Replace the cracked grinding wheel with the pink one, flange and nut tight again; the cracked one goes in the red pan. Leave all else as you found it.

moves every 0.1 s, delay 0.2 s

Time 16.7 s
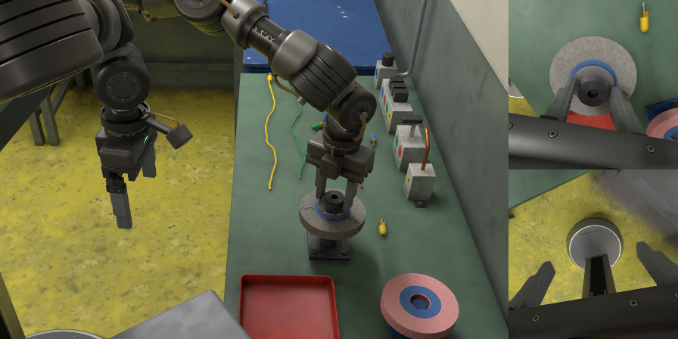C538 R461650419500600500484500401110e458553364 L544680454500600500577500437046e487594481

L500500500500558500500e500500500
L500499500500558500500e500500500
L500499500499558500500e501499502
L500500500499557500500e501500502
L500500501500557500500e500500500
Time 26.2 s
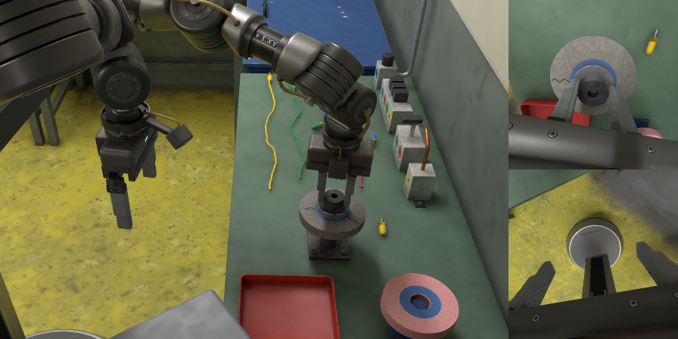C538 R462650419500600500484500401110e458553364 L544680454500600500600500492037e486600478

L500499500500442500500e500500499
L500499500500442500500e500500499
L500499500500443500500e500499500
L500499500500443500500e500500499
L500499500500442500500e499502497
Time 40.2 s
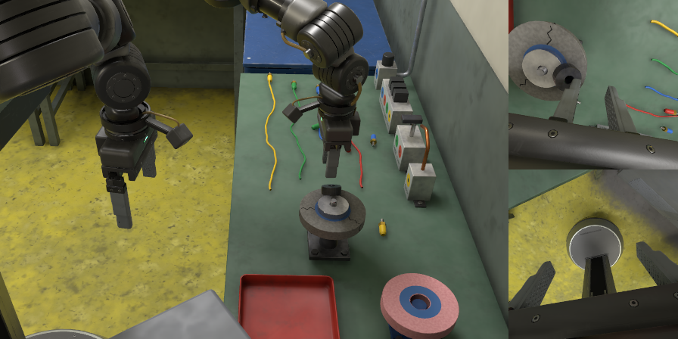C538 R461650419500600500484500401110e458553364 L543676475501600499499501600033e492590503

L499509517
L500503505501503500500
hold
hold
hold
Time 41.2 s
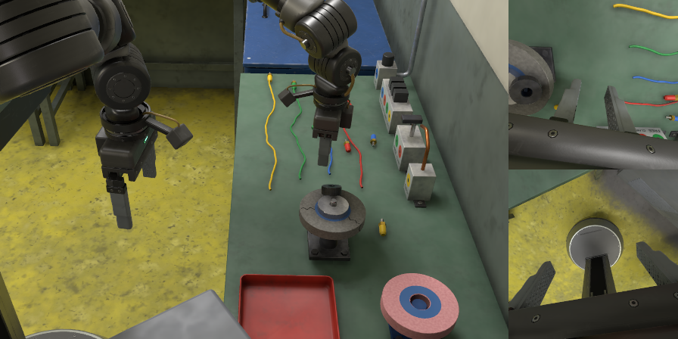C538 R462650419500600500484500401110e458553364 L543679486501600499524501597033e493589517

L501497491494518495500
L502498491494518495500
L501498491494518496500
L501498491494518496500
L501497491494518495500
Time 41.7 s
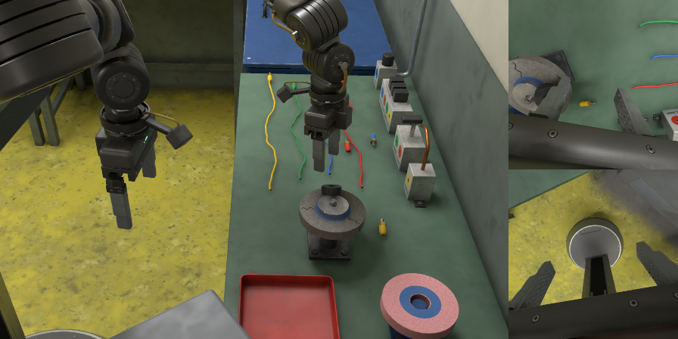C538 R461650419500600500484500401110e458553364 L544678481507599488552507585060e492588524

L501497491494518495500
L501497491494518495500e498496509
L501498491494518496500
L500497491494518496500
L500497490494517495500
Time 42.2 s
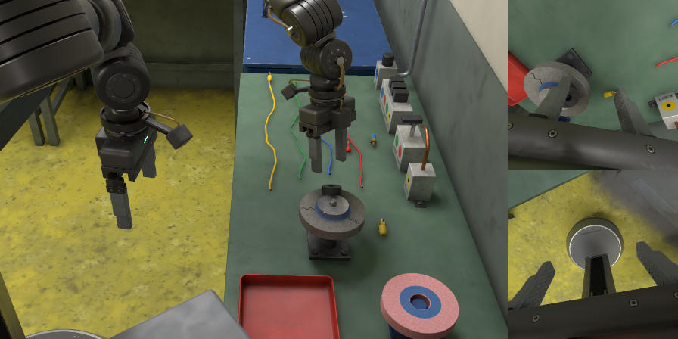C538 R461650419500600500484500401110e458553364 L544677477510596475577509563060e491587529

L500497491494517495500
L500497491494518495500
L500497492494518495500
L500498491494518495500
L500498491494518496500
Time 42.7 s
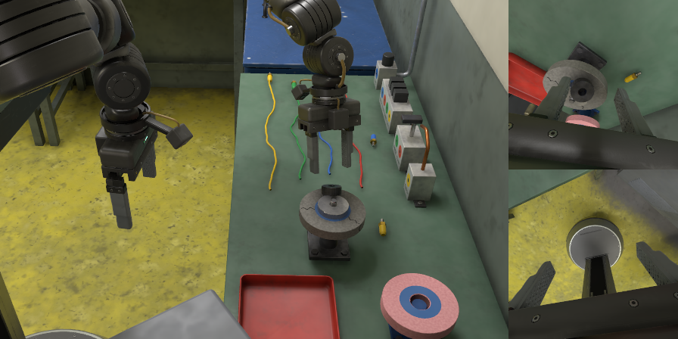C538 R461650419500600500484500401110e457553364 L544675472507592463594507535060e490587532

L499499491494518496500
L499500492495515496500
L499502493496512497500
L500507491498507498500
L500513490
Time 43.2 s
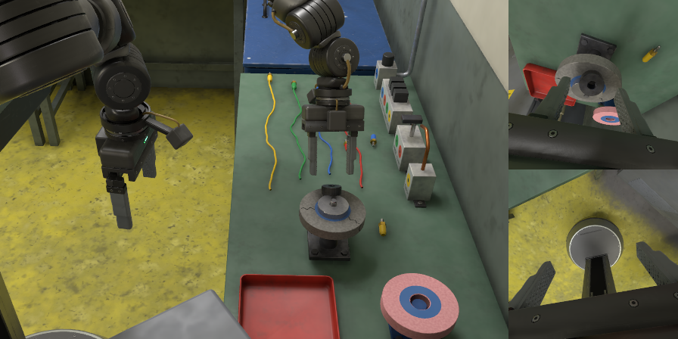C538 R462650419500600500484500401110e457553364 L544675467502588453600501505060e491589532

L500516489
L500516491
L500510494
hold
hold
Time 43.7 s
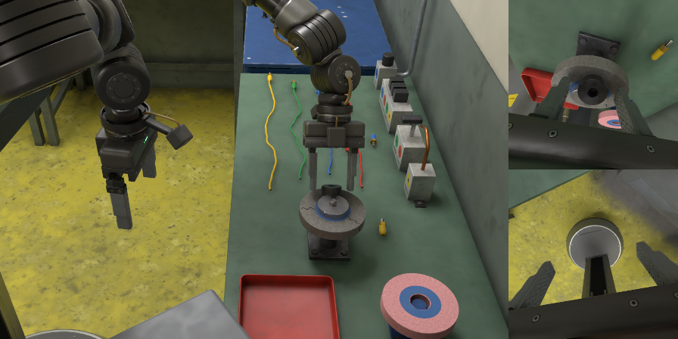C538 R462650419500600500484500401110e457553364 L544682463500588452600500501060e492594528

hold
hold
L500500500500500500472
hold
hold
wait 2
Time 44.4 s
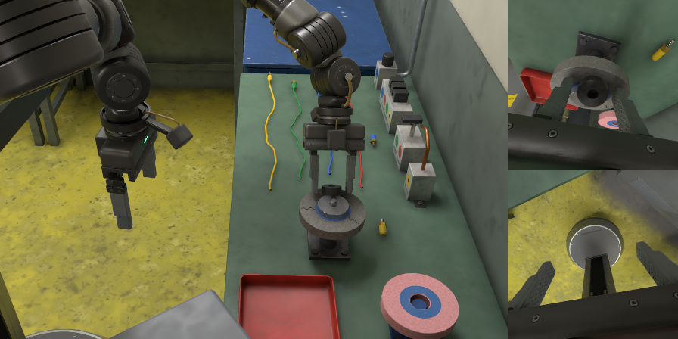C538 R462650419500600500484500401110e457553364 L544682463501588452600500501047e492595527

hold
L499498501500500500494
L499491506
L500485512501501500500
L499488521505505499500
L497495528510509498500
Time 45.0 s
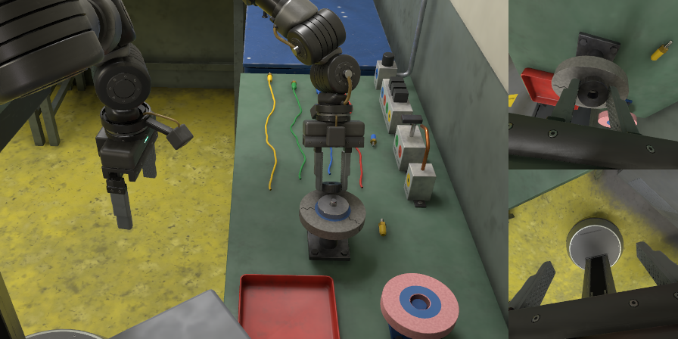C538 R462650419500600500484500401110e457553364 L544680464501588452600500501037e492594528

L497502533513510497500e499490499
L497506534513511497500e500497499
L497511533513512497500e501502496
L498516528514512497500e502505489
L498528521514512497500e503516483
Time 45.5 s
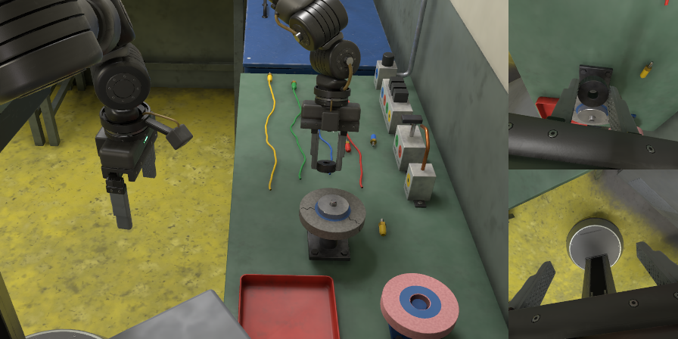C538 R462650419500600500484500401110e457553364 L543680479498595469599497485037e491589529

L499537513514511497500e503526477
L501542507513511497500e504533473
L500543503512510497500e503533471
L500536502509508498500e499530476
L500527501506505498500e499524483
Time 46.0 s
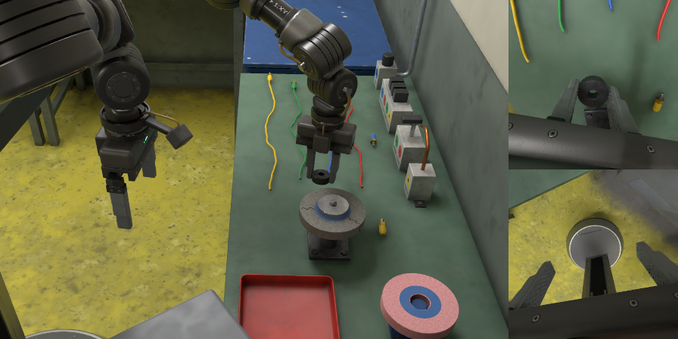C538 R462650419500600500484500401110e457553364 L542696488498600492593499464037e493598520

L499521500
L499517500
L500510500
hold
hold
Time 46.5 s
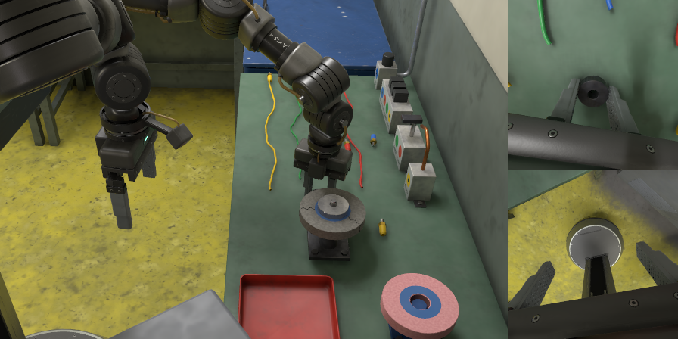C538 R461650419500600500484500401110e458553364 L542709488500600500591500459037e492610512

L500501500500500500515
hold
hold
hold
L500497500
L500486500500505500500
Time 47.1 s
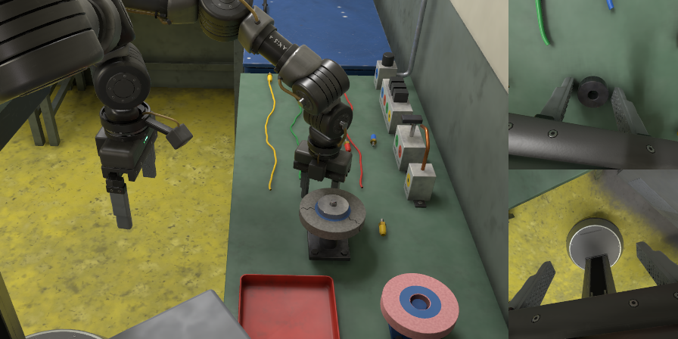C538 R462650419500600500484500401110e458553364 L542710488500600500591500459052e492611512

L500472500500511500500
L500459500500515500500
L500453500500518500500
L500450500500519500500
L500452497500519500522e498467504
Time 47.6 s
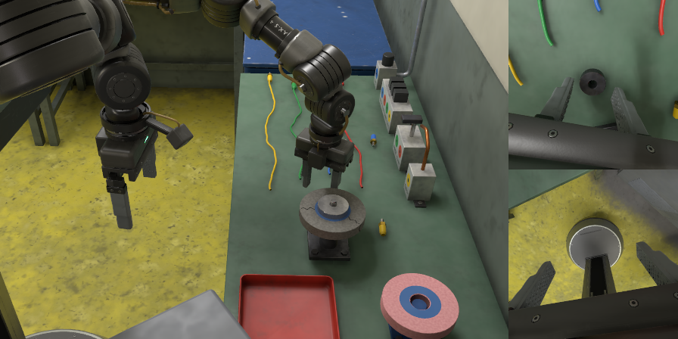C538 R462650419500600500484500401110e458553364 L542700488500600500585500448052e493603514

L500459485500518500500e498475492
L501470472500517500500
L502483457500514500500
L502494448500512501500
L502499444500510500500
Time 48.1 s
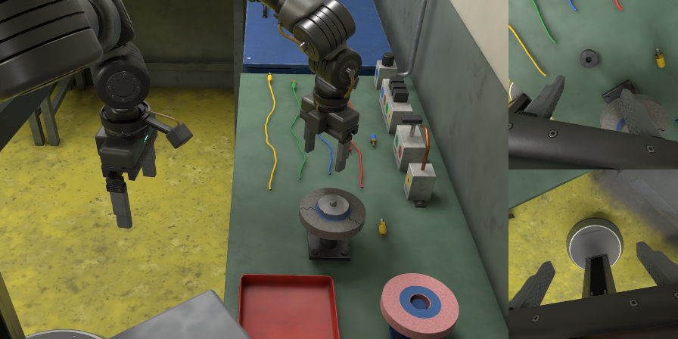C538 R461650419500600500484500401110e457553364 L543678483500600500564499423074e492587513

L502502446500510500500
L501509459500508500500
L501515473500505500500
L501519488
L501518497
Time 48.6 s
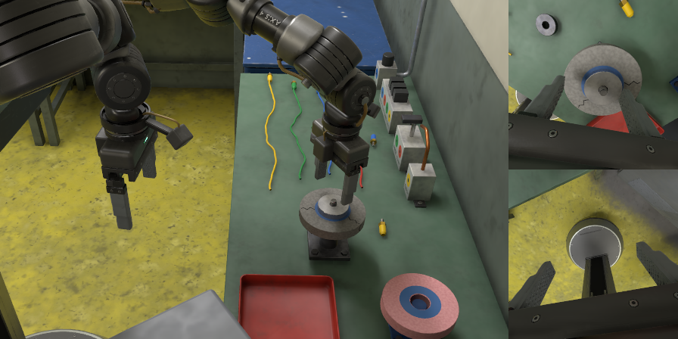C538 R462650419500600500484500401110e457553364 L544678457499600500548500412074e488593485

L501511501500500499500
L500504500
hold
hold
hold
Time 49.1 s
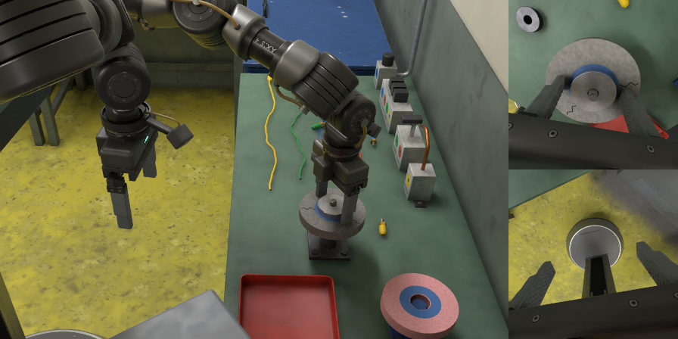C538 R462650419500600500484500401110e458553364 L544684454500600500547500412074e487599480

L500500501500500500478
hold
hold
hold
hold
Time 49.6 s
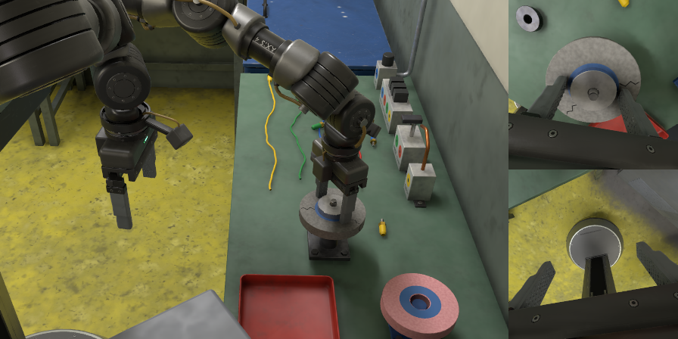C538 R462650419500600500484500401110e457553364 L544684454500600500547500412063e487599480

hold
L500493500500500500494
L500481500
L494475506
L483478515
L470486527
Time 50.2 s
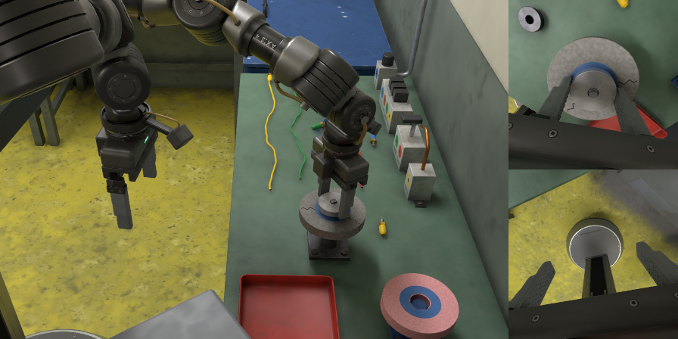C538 R462650419500600500484500401110e457553364 L544681454500600500547500412057e487597480

L462492534e510474571
L457498538
L455502538
L462515530
L473534521
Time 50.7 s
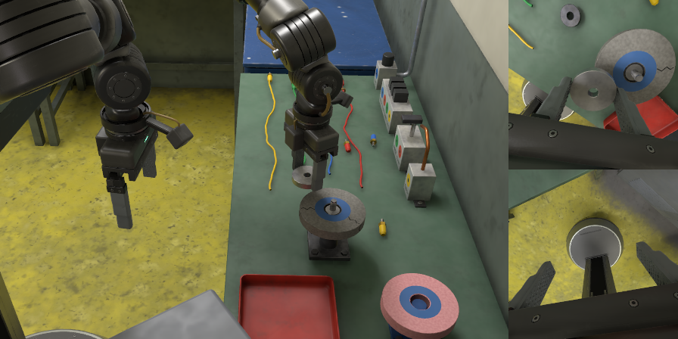C538 R462650419500600500484500401110e458553364 L530675467501600500547500412057e492584510

L485550511
L495556504
L499551500
L499540500e502526492
L499529500e500518494
